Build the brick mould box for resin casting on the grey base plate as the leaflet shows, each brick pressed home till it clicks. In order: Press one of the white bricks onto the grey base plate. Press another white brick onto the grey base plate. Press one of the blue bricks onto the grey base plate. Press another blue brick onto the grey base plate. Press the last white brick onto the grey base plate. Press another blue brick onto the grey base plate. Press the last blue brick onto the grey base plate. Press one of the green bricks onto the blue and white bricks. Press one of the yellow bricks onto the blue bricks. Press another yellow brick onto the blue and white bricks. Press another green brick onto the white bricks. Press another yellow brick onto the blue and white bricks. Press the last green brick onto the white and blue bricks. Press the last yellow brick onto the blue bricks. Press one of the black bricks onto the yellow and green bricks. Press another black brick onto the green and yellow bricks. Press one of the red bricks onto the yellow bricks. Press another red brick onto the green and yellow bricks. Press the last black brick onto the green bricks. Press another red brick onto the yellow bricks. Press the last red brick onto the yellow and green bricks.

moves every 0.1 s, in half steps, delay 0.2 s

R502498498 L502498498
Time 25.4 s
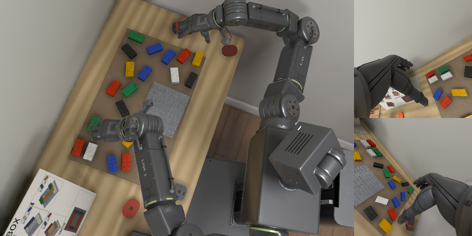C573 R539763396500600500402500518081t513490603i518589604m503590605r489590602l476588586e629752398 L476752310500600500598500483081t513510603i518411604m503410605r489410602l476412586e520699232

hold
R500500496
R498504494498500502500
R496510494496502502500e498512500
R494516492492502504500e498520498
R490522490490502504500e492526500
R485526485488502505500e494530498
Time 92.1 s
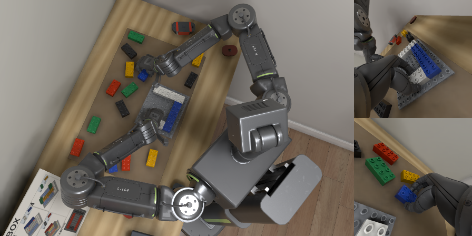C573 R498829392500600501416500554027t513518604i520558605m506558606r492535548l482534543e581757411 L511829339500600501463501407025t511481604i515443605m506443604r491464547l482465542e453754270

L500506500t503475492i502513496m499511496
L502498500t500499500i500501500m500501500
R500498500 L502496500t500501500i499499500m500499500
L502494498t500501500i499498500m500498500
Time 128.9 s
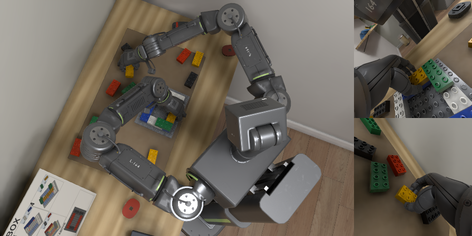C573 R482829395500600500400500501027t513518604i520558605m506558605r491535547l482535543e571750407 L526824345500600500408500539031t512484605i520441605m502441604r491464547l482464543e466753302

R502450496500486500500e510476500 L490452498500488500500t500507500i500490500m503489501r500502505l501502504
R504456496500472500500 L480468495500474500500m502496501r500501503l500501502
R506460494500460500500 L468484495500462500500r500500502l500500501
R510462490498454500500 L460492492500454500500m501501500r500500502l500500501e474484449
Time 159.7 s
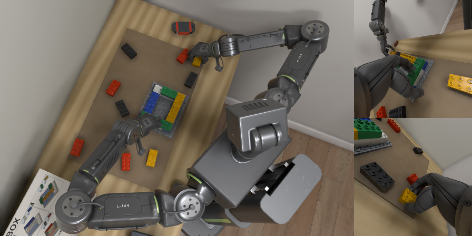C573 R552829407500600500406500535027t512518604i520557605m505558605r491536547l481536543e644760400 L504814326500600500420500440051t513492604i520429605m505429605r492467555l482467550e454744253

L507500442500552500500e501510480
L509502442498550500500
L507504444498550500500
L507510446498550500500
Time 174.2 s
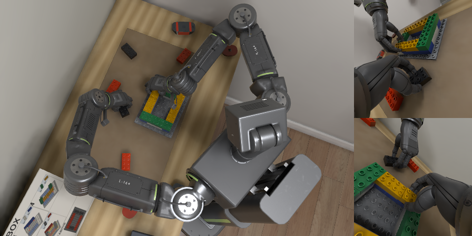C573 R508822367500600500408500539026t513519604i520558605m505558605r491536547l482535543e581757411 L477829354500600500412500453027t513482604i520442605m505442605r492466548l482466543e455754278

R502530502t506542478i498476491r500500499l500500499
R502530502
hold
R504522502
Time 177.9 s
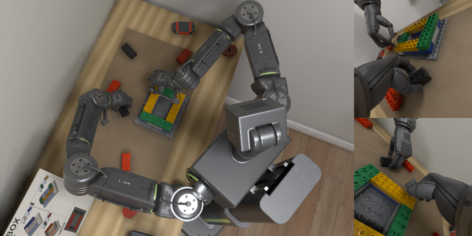C573 R510817370500600500408500539000t530553573i514549607m505540578r491538576l475540575e586754412 L477829354500600500412500453027t513482604i520442605m505442605r491465547l482465543e455754278

Rt497497497m500500495r500500495l501499495
R502506500t498498498i500498499r500500496l501500496
R502518500
R504528500i500499500r500500498
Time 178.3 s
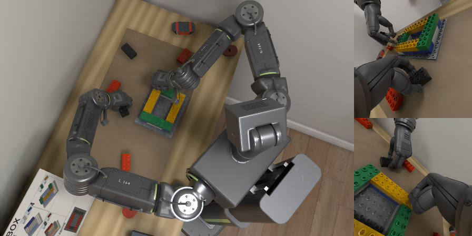C573 R510817370500600500408500539000t519538568i514542605m505536564r492534558l481532552e586754412 L477829354500600500412500453027t513482604i520442605m505442605r491465547l482465543e455754278

R504532500
R502528500
R504526498 Lt502485497i500507499m499509497r500499500
R504528498
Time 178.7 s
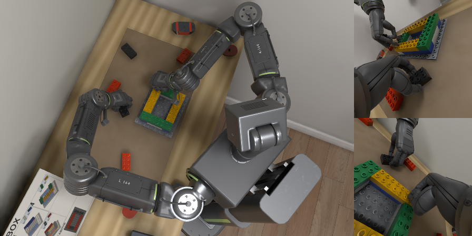C573 R510820370499600500408499539000t518537567i515539604m505537563r492534555l482533550e586756412 L477829354500600500412500453027t513482604i520442605m505442605r491465547l482465543e455754278

Ri500502501
R504518496
R506502496
R506488496e500484500
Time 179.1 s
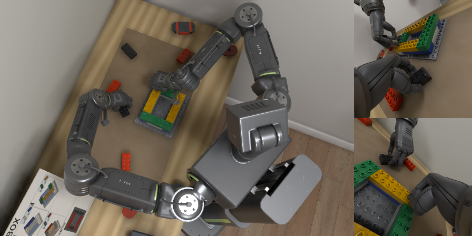C573 R510820371498600500408498539000t518537567i515537604m505537563r492534555l482533550e586757412 L477829353500600500412500453027t513482605i520442606m504443605r491464547l482465543e455754278

R504476496i499503501
R502472496i499502501
Ri500501500
R502490498i500499500 Lt500484496i499507498m500508497
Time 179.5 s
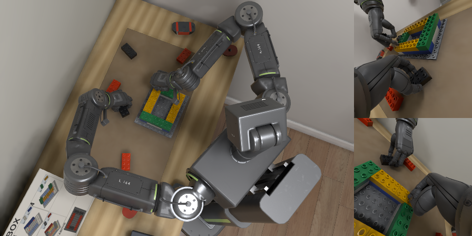C573 R511819370500600500408500539000t518537567i514541605m505537563r492534555l482533550e586755412 L477829354500600500412500453027t514482605i520442606m504443605r491464547l482465543e455754278

hold
hold
hold
hold
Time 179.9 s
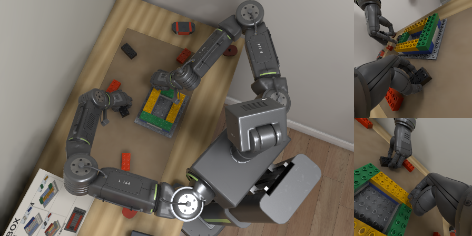C573 R511817370500600500408500539000t518537567i515540604m505537563r492534555l482533550e586754412 L477829354500600500412500453027t513482605i520442605m505443605r491464547l482465543e455754278

hold
R502500500
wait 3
Ri500501500
Rt500500507i499508502m500500503
Rt498493525i500524504m499504519
Rt496473536i501538502m499520535
Rt496457528i503536499m501546537
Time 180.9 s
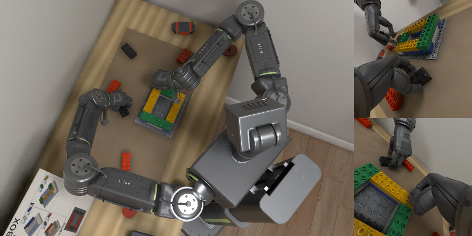C573 R511817371500600500408500539000t518537569i514541605m505537563r492534555l482533550e586754412 L477829354500600500412500453027t513482605i520442605m505443605r491464547l482465543e455754278

Rt497461513i505527496m504543523
Rt499475501i504515497m500533508
Rt499489498i503507498m500516500
Rm499508500
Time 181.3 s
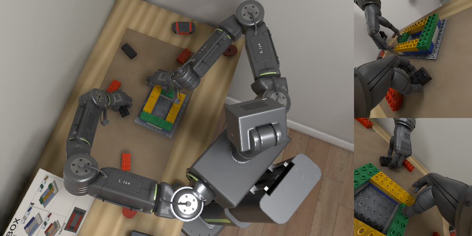C573 R511817371500600500408500539065t513501605i517582606m505574605r492534555l482533550e586754412 L477829354500600500412500453027t513482605i520442605m505443605r491464547l482465543e455754278

hold
Rt500503501i500499500m500499500
R502496498t500511502i500493501m500492500
R502492500t500517502i500488501m500488500 Lt499484496
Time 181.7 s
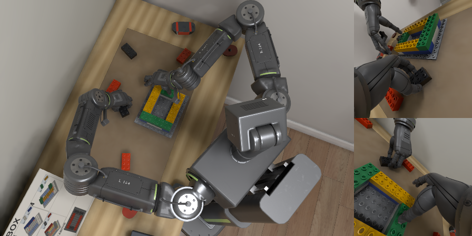C573 R511817371500600500408500539081t512490603i520589605m505589605r492534555l482533550e586754412 L477829354500600500412500453027t513482605i520442605m505443605r491464547l482465543e455754278

R493488512500490500500m500488500 L502492498
R481488529500478500500t500508500m500489500 L502484498
R468490549500466500500t500501499i500495499m500495500 L502458498
R461492562500458500500t500501499i500498499m500496500 L502430500
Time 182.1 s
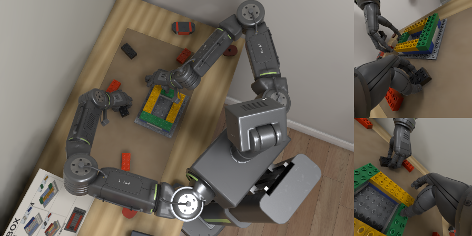C573 R511816371500600500408500538060t512504605i519576607m505578605r492534555l482533550e587753412 L477829354500600500412500453027t512482604i520443605m505443605r491464547l482465543e455754278

R457496570500454500500i500497500 L518412503502490500500t502485496
R455496572500452502500t500504500i501500500m500497500e502482498 L544408508500476500500
R455496572500452502500t500501500i500499500m500499500e494480498 L579428516500464500500
R455496572500452502500i500499500 L609456523500456500500
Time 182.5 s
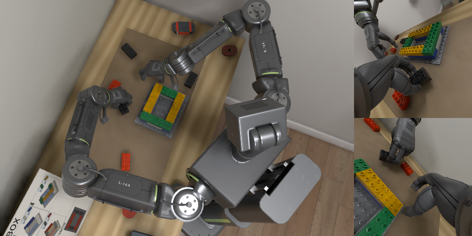C573 R505815380501600500401501517053t513507604i520573605m505572605r492534555l482533550e591751413 L477820354500600500412500452027t511482604i520443605m505442605r491464547l482465543e455749276

R454496574500454502500t500499500 L633480528500452500500e541408556
R452498574502454502500i500499500 L643492531502452500500e570384585
R453498572502452502500 L647496531502452498500e615358614
R455498570502450504500 L647498529502452498500
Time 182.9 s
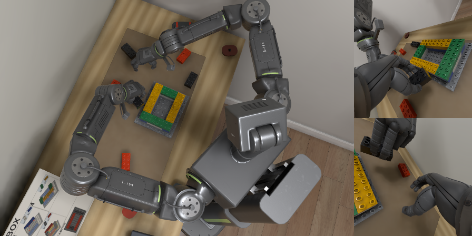C573 R497815392501600500401501489051t513508604i520572605m505571605r492534555l482533550e589749412 L493811358499600500426499433027t512482604i520443605m505443605r491464547l482465543e458736279

R455500568500450504500 L633504524500454498500
R457504570500452502500 L613512519500458500500e701408610
R457516564500452502500 L585518514500468500500e653456577
R459532558502452502500 L560520511502482500500e594490550
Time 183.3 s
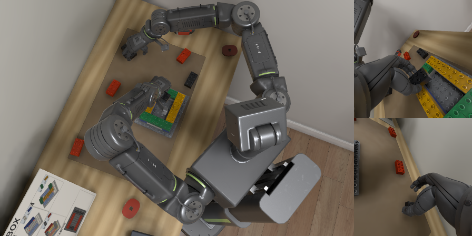C573 R488815405501600500407501463050t513508604i520571605m505571605r492534555l482533550e581756411 L517810363500600500447500415027t512482604i520443605m505443605r491464547l482465543e483711299

R468542541502456502500 L534522506e542510534
R479544525502464502500 L516524501e513518525
R492532510502476500500 L508524498e497520518
L504520498e491520514
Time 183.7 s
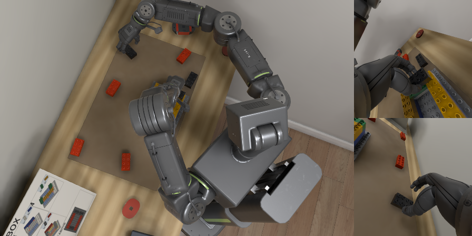C573 R481819415500600499421500439050t513508604i520571605m505571605r492534555l482533550e566765405 L529814366500600500459500409027t512482604i520443605m505443605r491464547l482465543e503706310

R502506498 L502512498e490516508
hold
hold
hold
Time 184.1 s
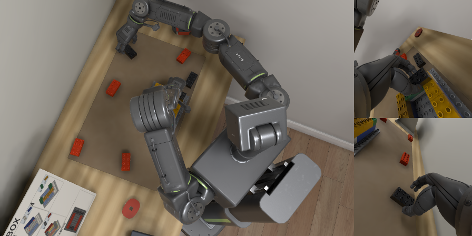C573 R480824417500600500428500431050t513508604i520571605m505571605r492534555l482533550e559768401 L530817366500600500459500409027t512482604i520443605m505443605r491464547l482465543e504709313

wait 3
R500496496 Lt502484497
hold
hold
R502498496
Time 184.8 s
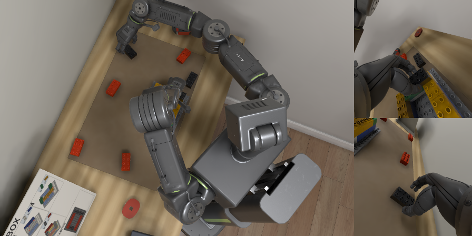C573 R480824417500600500428500431050t513508604i520571605m505571605r492534555l482533550e559768401 L530817366500600500459500409027t512482604i520443605m505443605r491464547l482465543e503709313

hold
R502498496
hold
R502504494t500504500i500496500m500496500
R504518492t500505500i500495500m500495500 L500500496500496500500
R508532490t500505500m500495500 L498500496
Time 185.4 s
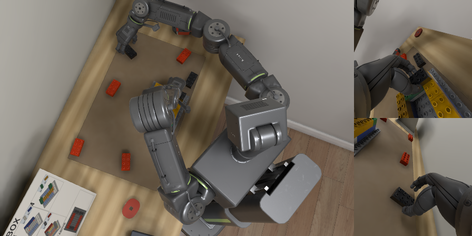C573 R480823417500600500428500431050t513508604i520571605m505571605r492534555l482533550e559768401 L530817366500600500459500409027t512482604i520443605m505443605r491464547l482465543e503709313

R506530490t500504500i500495500m500495500 L498500496500496500500e494502502
R506522494t500504500i500495500m500495500 L498502496e488506501
R502510496t500504500i500495500m500495500 Le488508501
Rt500504500i500494500m500495500 L500504496
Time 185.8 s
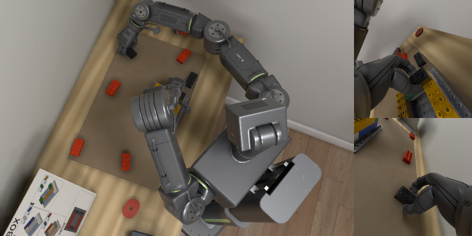C573 R481828416500600500428500431039t513513604i520565605m505564605r492534555l482533550e560770401 L530817366500600500461500408027t512482605i520443605m505443605r491464547l482465543e504709313

R500500496t500504500i500495500m500495500
Rt500504500i500494500m500495500
Rt499500500i500499500m500499500
Rt500506499i500497499m500497499
Rt501512497i499495498m500495497r500500498l501500498
